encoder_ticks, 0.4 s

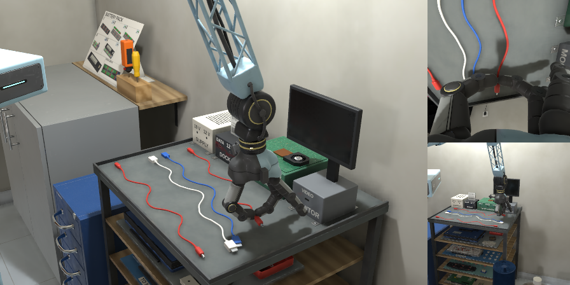R joints -35 61 6 98 -18 18 4, 588 435 39, 6 4 -100, 63 77 7, 0, tips 0 -14 158, 30 110 169, 0 8 160, -30 108 170. Torso joints 679. Base. Camera 1010 -476 676, -46 79 -41, 86 51 0
1653,2738,2120,3165,1845,2254,2092,0,0,-14,158,30,110,169,0,8,160,-30,108,170,679,0,0,2048

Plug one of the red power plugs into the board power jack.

1643,2687,2167,3250,1711,2199,1922,0,0,-11,156,30,117,164,0,3,158,-30,116,164,679,0,0,2048
